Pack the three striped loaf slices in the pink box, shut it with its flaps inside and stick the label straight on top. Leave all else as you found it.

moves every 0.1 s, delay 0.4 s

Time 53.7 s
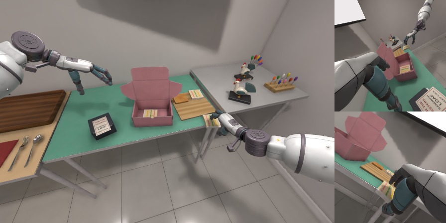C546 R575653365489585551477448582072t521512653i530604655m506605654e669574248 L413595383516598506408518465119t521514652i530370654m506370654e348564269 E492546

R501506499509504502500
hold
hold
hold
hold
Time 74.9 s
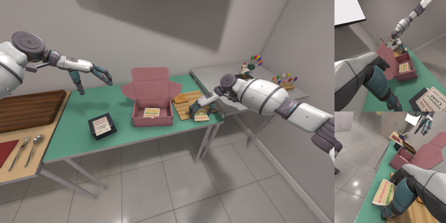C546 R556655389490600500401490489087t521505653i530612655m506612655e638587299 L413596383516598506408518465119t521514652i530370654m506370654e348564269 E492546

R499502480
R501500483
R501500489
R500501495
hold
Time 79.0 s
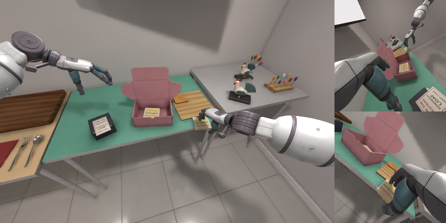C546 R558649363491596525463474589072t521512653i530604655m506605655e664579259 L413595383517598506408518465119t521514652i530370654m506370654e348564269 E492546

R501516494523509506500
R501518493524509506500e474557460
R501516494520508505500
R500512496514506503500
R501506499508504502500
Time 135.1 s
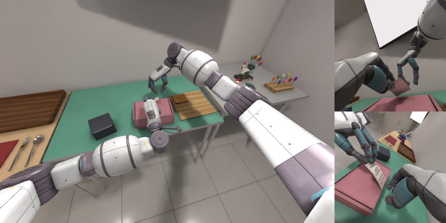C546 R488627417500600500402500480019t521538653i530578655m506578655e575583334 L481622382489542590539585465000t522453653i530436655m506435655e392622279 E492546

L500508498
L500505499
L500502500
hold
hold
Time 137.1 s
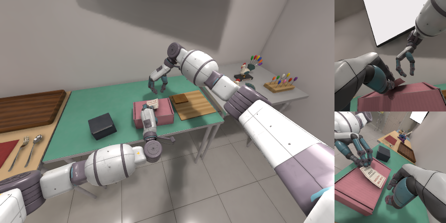C546 R488627417500600500402500480019t521538653i530578655m506578655e575584334 L480632378498542591535585462000t522453653i530436655m506435655e385621273 E492546

L505500499499495508500
L505500499499495508500
L504500499499496507500e508500508
L502500500499497505500
L501500500
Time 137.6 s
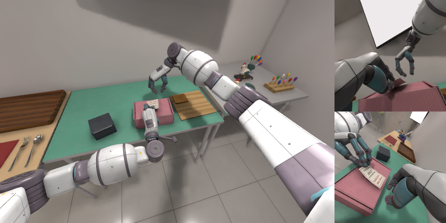C546 R488627417500600500402500480019t521538653i530578655m506578655e575583334 L481632378492542590531587462000t522453653i530436655m506435655e387622275 E492546

hold
hold
L500500500
hold
R499501499
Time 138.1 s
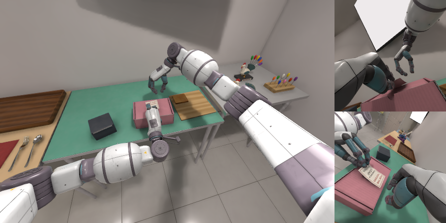C546 R488627417500600500402500480019t521538653i530578655m506578655e575583334 L482632378482542589524590463000t522453653i530436655m506435655e391623277 E492546

R497501496501500500500
R492502490503500500500
R488503484505501501500
R484505479505501501500
R483506477506500501500
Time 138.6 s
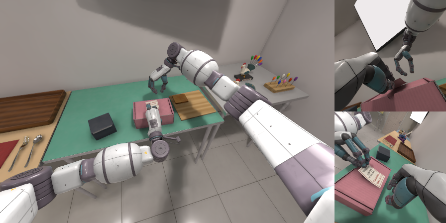C546 R488627417500600500402500480019t521538653i530578655m506578655e575584334 L482632378483542589525589463000t522453653i530436655m506435655e391623277 E492546

R482506477506500502500
R484509479505500502500e513512492
R489510483504501501500
R494512489
R498512494
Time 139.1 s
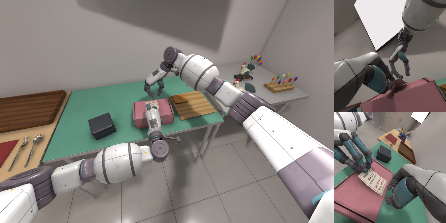C546 R482628409499600508402501481019t521538653i530578655m506578655e580589331 L482632378483542589525589463000t522453653i530436655m506435655e391623277 E492546

R500509499
R500505500
hold
hold
hold
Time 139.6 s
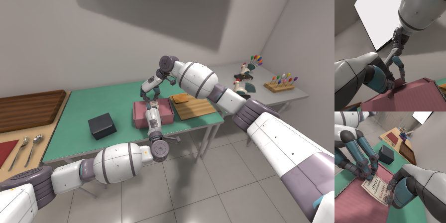C546 R477633402498599514402501482019t521538653i530578655m506578655e584594328 L482631378483542589525589463000t522453653i530436655m506435655e391623278 E492546

hold
hold
R500500499
hold
hold
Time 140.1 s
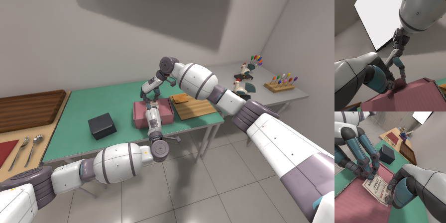C546 R477635402498599514402501482019t521538653i530578655m506578655e584594327 L482631378483542589525589463000t522453653i530436655m506435655e391623277 E492546

hold
R500501500
R500503501
R500505501
R500506501
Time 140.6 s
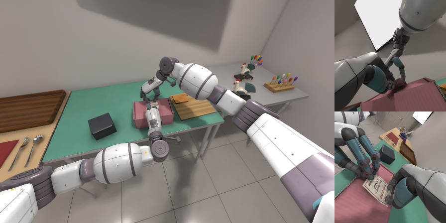C546 R477635402498599514402501482019t521538653i530578655m506578655e584595327 L482631378483542589525589463000t522453653i530436655m506435655e391623277 E492546

hold
hold
hold
hold
Rt499500501 Lt500497499i500501499
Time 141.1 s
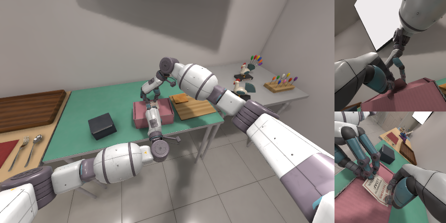C546 R477635402498599514402500482019t522538653i530578654m506578655e584595328 L482631378483542589525589463000t522453653i530436655m506435655e391623278 E492546

Lt500499500i500501500m500501500
Lt500501500i500499500m500499500
Li500499500
Rt499500500i500500501 Lt500501500i500498500m500498500
Lt499501500i500498500m500498500
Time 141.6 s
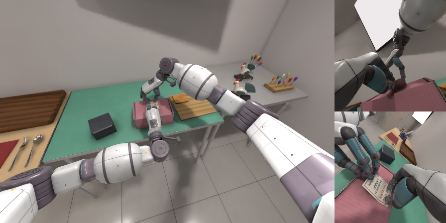C546 R477635402498599514402500482019t522538653i530578654m506578655e584595328 L482632378483542589525589463000t522453653i530436655m506435655e391623278 E492546

R501507501 Lt499505500i500494500m500495500
Lt499509499i500488500m500491500
R501506501t500500499 Lt499513499i500487500m500488500
Ri501502500 Lt499513499i500489500m500490500
Lt499510499
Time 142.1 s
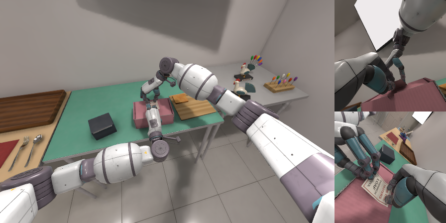C546 R477635402498599514402500482018t521538654i530577655m506578655e584595328 L482631378483542589525589463001t522455654i530435655m506433655e391623278 E492546

hold
Ri500503501
L501501499t500502500
Lt500501501
R501506501 L501501499
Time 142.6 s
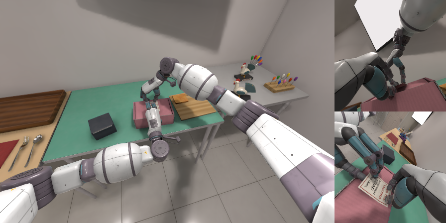C546 R477635402497599514402500482018t521539653i530576654m506578655e584595327 L482631378482542589525590463032t521471653i530419655m506419655e391623278 E492546

Ri499503501 L500501499t501500501
Ri499504501 L500501499
L500500499t502499501
L501500499t501498501
hold
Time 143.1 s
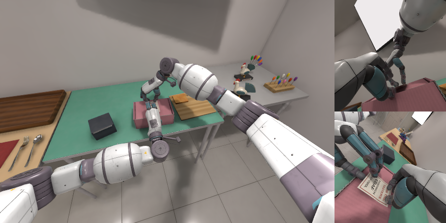C546 R477635402497599514402500482018t521538653i530577654m506578655e584595328 L482631377483542589524589463033t520471652i530418655m506419655e391623278 E492546

L500501499t500497500
Lt500497500
Ri501504501 L500500499t500497500
L500500500t500497500
hold
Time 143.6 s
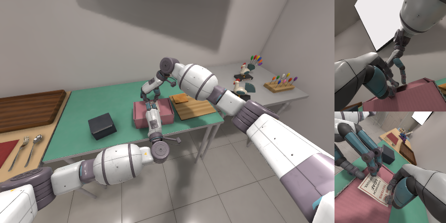C546 R477635402497599514402500482019t521538653i529577654m506578655e584595328 L482631376483542589525589463031t522470654i530418655m506419655e391623277 E492546

hold
hold
hold
hold
Ri500504502
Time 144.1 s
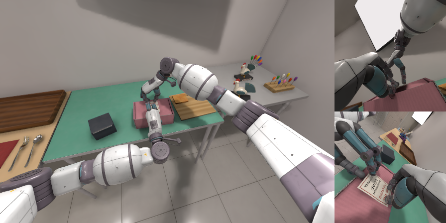C546 R477635403497599514402500482019t521538653i530577654m506578655e584595327 L482631376483542589525589463027t522465654i530418655m506419655e391623277 E492546

L500501502
hold
R500507500i500505501
hold
hold
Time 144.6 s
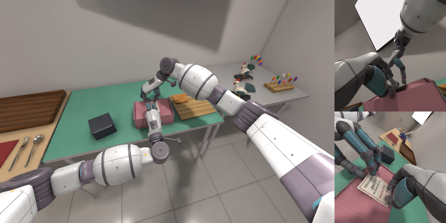C546 R477635403497599514402500482019t521538653i530577654m506578655e584595328 L482631376483542589525589463026t522465654i530418655m506419655e391623277 E492546

L500501498
L500500495
L501500490
Ri501506501 L500498486e495499496
L494497479498502502500e485494492
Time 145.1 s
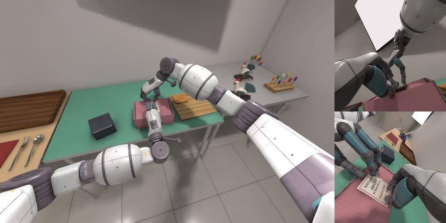C546 R477635402497599514402500482018t521538653i530577655m506578655e584595327 L482631376483542589525589463026t522465654i530418655m506419655e391623277 E492546

R500506500 L485494475496504504500e472488486
R500502499 L476493470494506505500e461483479
R500498498 L471491469493506505500e455477476
R501494491 L469490469493506506500e454472474
R503492484i500501501 L471490471494506506500e458471473
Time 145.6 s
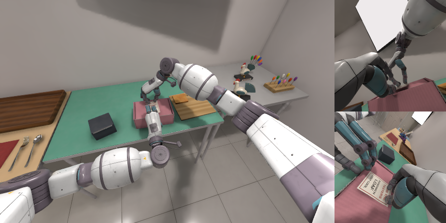C546 R477635403497599514402500482019t521538653i530578654m506578655e584595327 L482630370483542589523589462026t522465654i530418655m506419655e388623275 E492546

R505498478i499496500 L478493477495505504500e468477478
R505507478i499495499 L486496485497503503500
R503513485 L494499494498502501500
R502511495 L498500499
R500507500 L500501501500500500500
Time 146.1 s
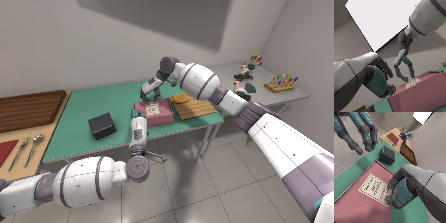C546 R478633399498599514402501482021t521539653i531583656m506578655e587595326 L469626354487550585510586451026t522465654i530418655m506419655e368612263 E492546

hold
hold
R501505501
R501502500
R501498498i501502501
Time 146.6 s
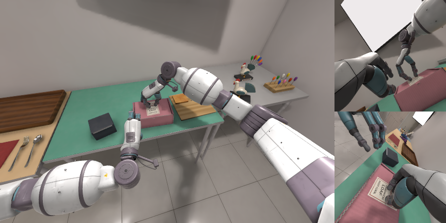C546 R479636393497599514402500482018t521539653i529577654m506578655e591598324 L465625350489553584507585448026t522465654i530418655m506419655e362608259 E492546

R502493492
R503490484i501501500
R504497479
R505507478i500499500
R503513485
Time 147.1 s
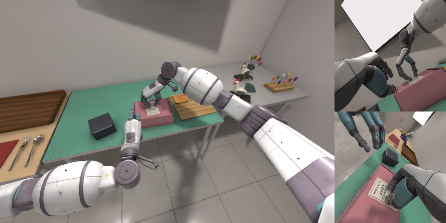C546 R479635392498599514402500482019t521539653i530577655m506578655e591598324 L465626350489553584507585448026t522465654i530418655m506419655e362608259 E492546

R502512494
R500507500
hold
Ri500501500
hold
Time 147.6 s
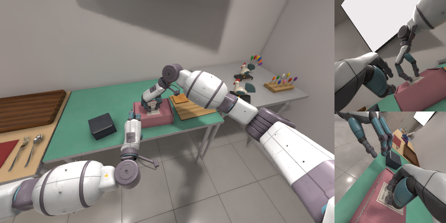C546 R481635384498599514402501482019t521539653i530578655m506578655e597600321 L465625350489553584507585448026t522465654i530418655m506419655e362608259 E492546

Ri500502500
hold
Ri500502500
R501503500t500496501i500507501m500504500 L499500500t499503500i500498500m500497500
R501500500t500492501i500512501m500508500 L498500500t499507500i500494500m500494500
R500492501t500489500i500516500m500510500 L496499499t500510500i500491500m500491500
R499482501t500489500i500518500m500511500 L494498498499501500500t500511500i500489500m500490500
R503473501t500489500m500511500e504486506 L492498496t500511500i500489500m500489500
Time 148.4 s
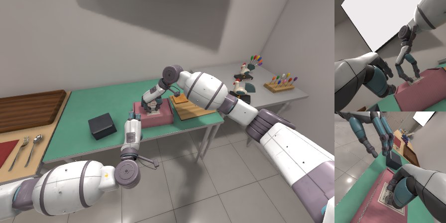C546 R480636384497599514402500482018t521539653i530577654m506578655e597600320 L465625350489553584507585448026t522465654i530418655m506419655e362608259 E492546

R511469500499501501500t500489500i500507500m500511500e510484504 L491497495499501500500t500511500i500489500m500489500
R525470502497502502500t500489500i500505500m500511500 L491498495499501500500t500511500i500490500m500489500
R541473504495504503500t500488500i500507500m500510500 L492497496499501500500t500511500i500490500m500489500
R553478505494505503500t500488500i500509500m500510500 L492499496t500511500i500490500m500489500
R556479505494505503500t501489500i500510500m500510500 L493498496499501500500t500509500i500491500m500492500
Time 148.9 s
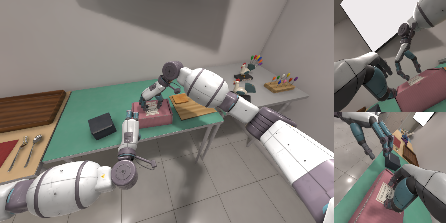C546 R481630383498599514402500482050t521525653i530598654m506592655e597597321 L463625349489553584506585447053t521478654i530405655m506406655e360606257 E492546

R555478505494505503500 L492498496i500495500
R552479505494505503500t500496500e533488485 L492497496499501500500
R544483504495504503500 L493498497
R532487503496503502500 L495499498
R518494501 L497500499
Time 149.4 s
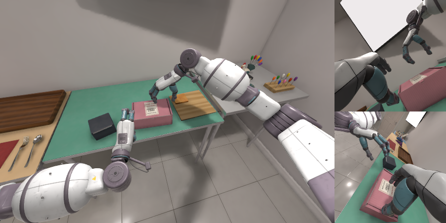C546 R501617385494600507401495489083t521507654i530610654m506609655e611592317 L459624347491555583505584446086t521495654i530389655m506388655e355602253 E492546

R507498501
hold
hold
hold
hold
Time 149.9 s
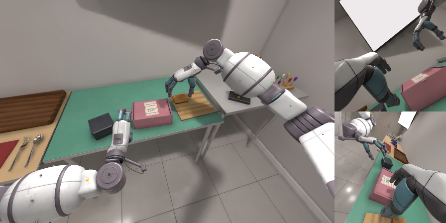C546 R520609386489599501401489495090t521502654i530613654m506613655e623588311 L456623346492555583505583445091t521498654i530387655m506387655e352600250 E492546

R500500500
hold
L501500499
Le500498503
hold
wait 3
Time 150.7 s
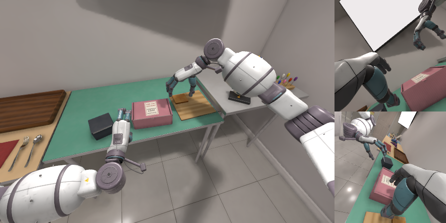C546 R520609386490599501401490495090t521502654i530613654m506613655e623588311 L456623346492555583505583445091t521498654i530387655m506387655e352600250 E492546

hold
hold
hold
hold
hold
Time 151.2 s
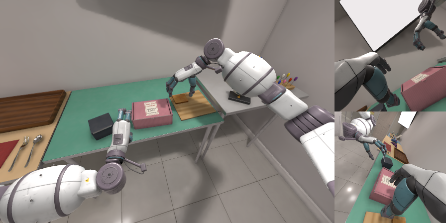C546 R520609386490599501401490495090t521502654i530613654m506613655e623588311 L456623346492555583505583445091t521498654i530387655m506387655e352599251 E492546

hold
hold
hold
hold
hold
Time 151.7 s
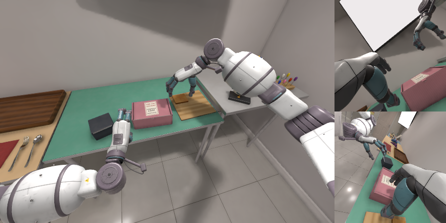C546 R520609386490599501401490495090t521502654i530613654m506613655e623588311 L456623346492555583505583445091t521498654i530387655m506387655e352599251 E492546

done
